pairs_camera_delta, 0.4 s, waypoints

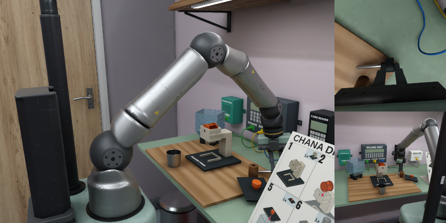R 403 201 1019, 18 97 17, 90 -9 -43, 20. Camera 505, -3 -97 -24

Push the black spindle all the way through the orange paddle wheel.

position x=-1 y=-13 z=-4 rotation rx=+0.0 ry=+0.2 rz=+0.1 grip=-20
